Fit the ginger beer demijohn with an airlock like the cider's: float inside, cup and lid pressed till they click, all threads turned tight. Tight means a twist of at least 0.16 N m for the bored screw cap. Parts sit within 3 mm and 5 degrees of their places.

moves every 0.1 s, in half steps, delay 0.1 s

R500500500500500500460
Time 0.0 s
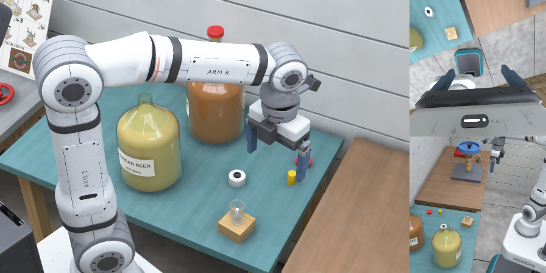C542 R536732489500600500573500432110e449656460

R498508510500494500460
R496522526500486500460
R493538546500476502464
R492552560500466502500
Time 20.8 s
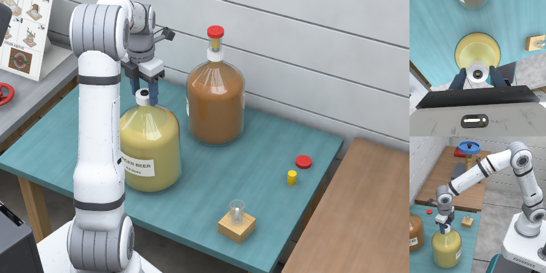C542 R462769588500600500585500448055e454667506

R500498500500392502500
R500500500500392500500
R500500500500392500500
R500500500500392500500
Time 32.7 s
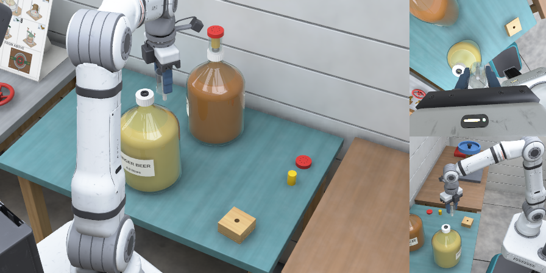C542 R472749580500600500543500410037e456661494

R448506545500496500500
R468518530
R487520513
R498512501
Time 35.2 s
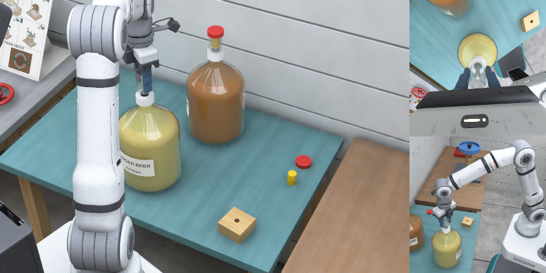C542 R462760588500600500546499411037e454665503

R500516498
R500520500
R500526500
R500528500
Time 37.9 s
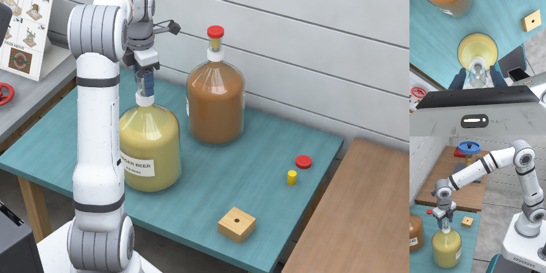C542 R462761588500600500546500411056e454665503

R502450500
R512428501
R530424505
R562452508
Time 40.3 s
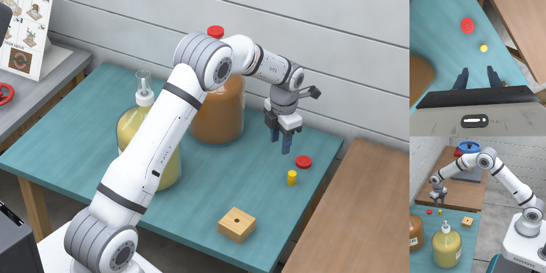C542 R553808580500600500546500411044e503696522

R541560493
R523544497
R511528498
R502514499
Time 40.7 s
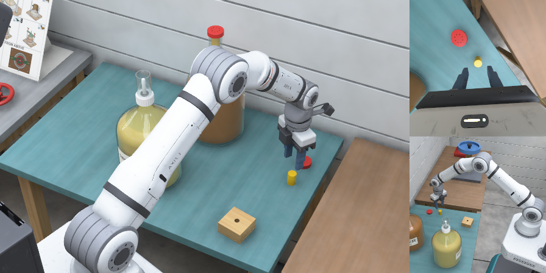C542 R560818579500600500546500411044e509704524

hold
hold
hold
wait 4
R498510500
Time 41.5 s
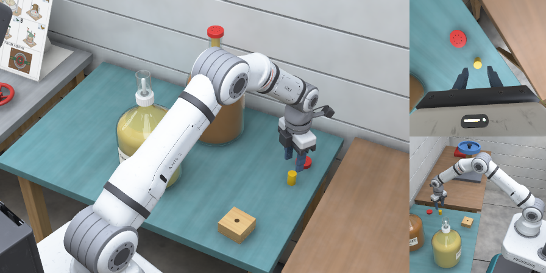C542 R560819579500600500546500411044e509705524

R498522500
R500532500
R500532500
R500528500
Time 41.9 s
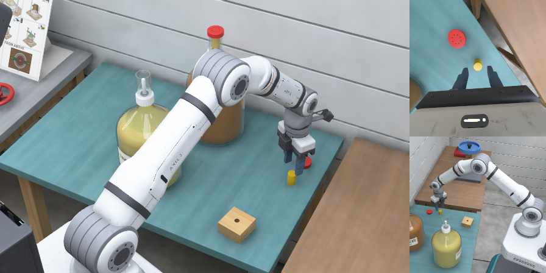C542 R559824579500600500546500411044e510708525

R500520500
R498514500
R500508500
R500504500
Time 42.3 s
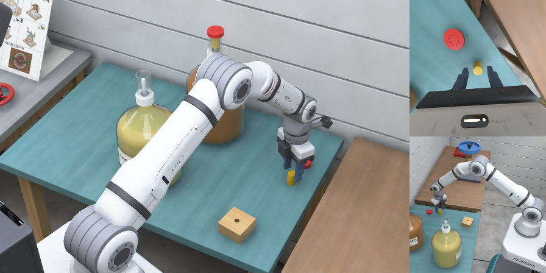C542 R559828579500600500546500411044e511710526

hold
hold
hold
R500498500500500500478
hold
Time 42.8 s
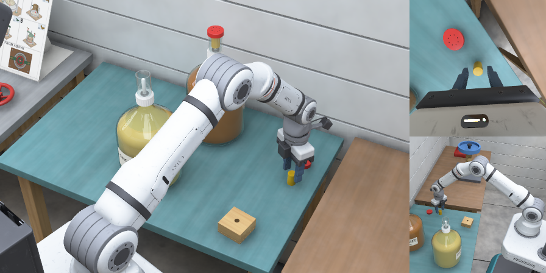C542 R559829579500600500546500411044e511710526

hold
hold
hold
hold
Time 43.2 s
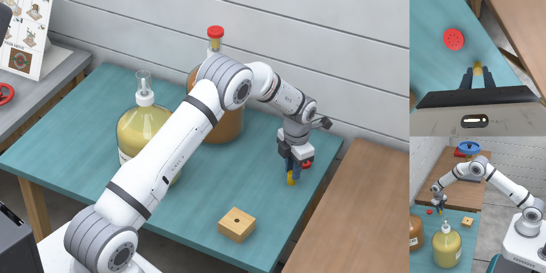C542 R559829579500600500546500411023e511710526

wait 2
R498476500
R492448500
R471426501
R452418505
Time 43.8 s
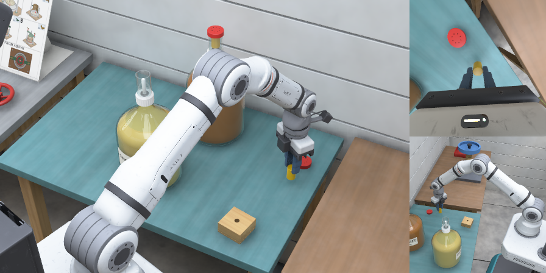C542 R555817579500600500546500411023e507703524

R439418506
R431420506
R429422506
R429424506
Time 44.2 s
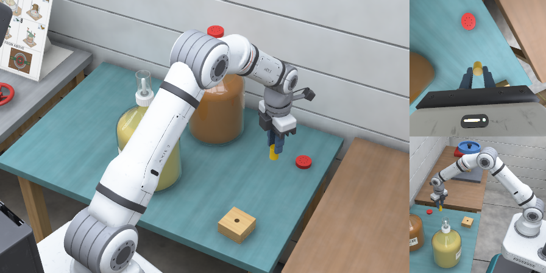C542 R542801580501600500546500411023e496689520

R429424506
R431422506
R433420507
R433420507
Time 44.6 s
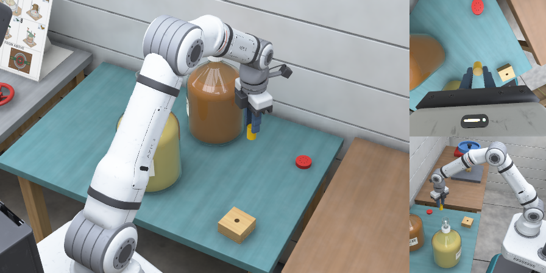C542 R527784582500600500546500411023e484678514

R435418505
R437418506
R437418506
R437418508
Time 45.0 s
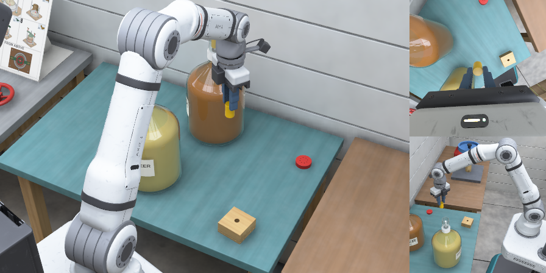C542 R513766583500600500546500411023e474670507

R433420507
R431422506
R426426507
R422432508
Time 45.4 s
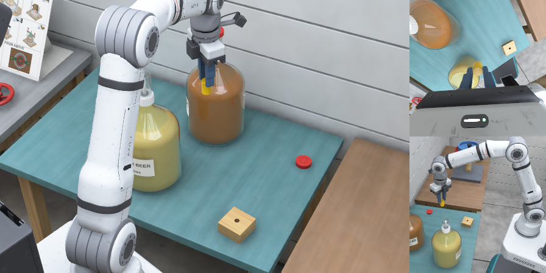C542 R497749585500600500546500411023e465665501

R416442509
R411448510
R406458509
R406470509
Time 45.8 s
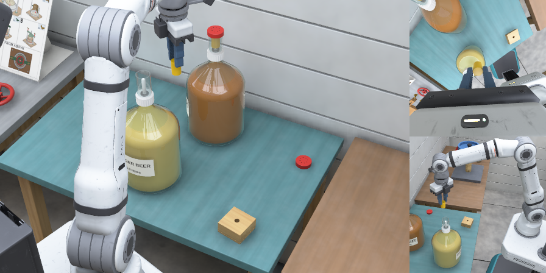C542 R478738586500600500546500411023e458663497

R416488509
R430506508
R458518504
R481520502
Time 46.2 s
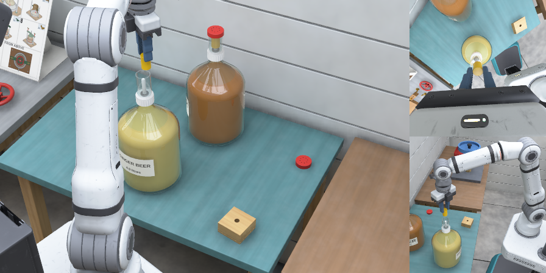C542 R463738588500600500546500411023e454662497

R496514501
hold
hold
hold
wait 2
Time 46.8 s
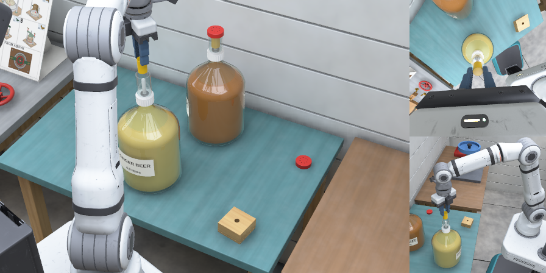C542 R462740588500600500546500411023e454663497

hold
R500508500
R500518500
R500528500
R500532500
R500530500
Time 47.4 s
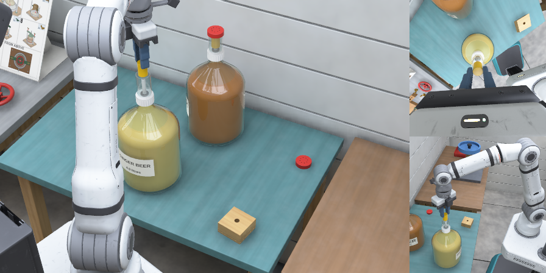C542 R462744588500600500546500411023e454663498

R499526498
R499518498
R500510500
hold
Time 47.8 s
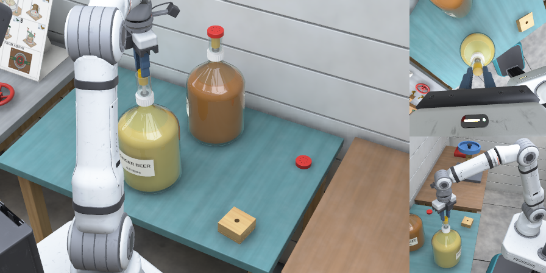C542 R462749588500600500546500411023e454663499

hold
hold
R500500500500500500509
hold
hold
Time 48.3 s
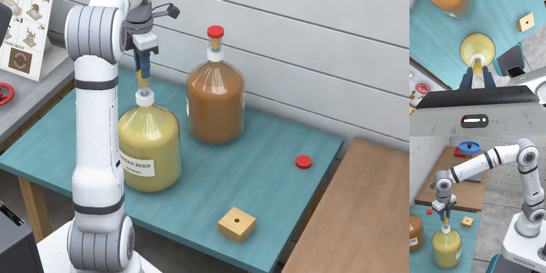C542 R462749588500600500546500411027e454663500

hold
hold
hold
hold
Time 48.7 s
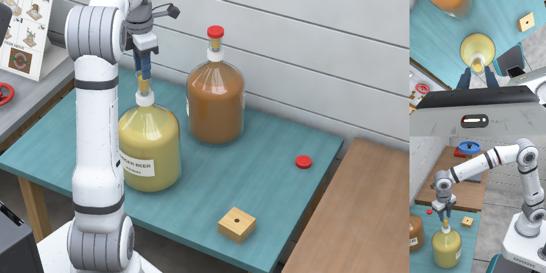C542 R462749588500600500546500411032e454663500

hold
hold
hold
hold
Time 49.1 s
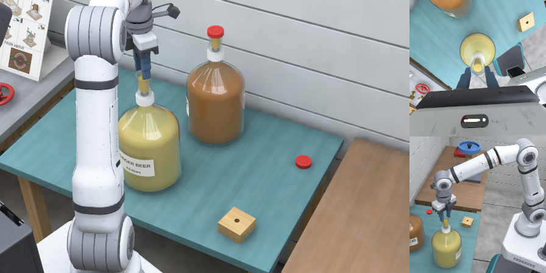C542 R462749588500600500546500411032e454663500

R508478502500500500530
R521462507
R552476514
R583504524500498500500
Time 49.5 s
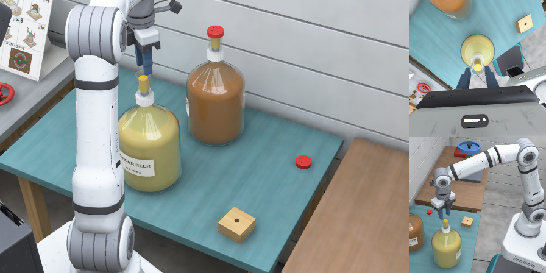C542 R465744589500600500546500411039e456664500

R596524529
R595536524
R590544519
R589552517
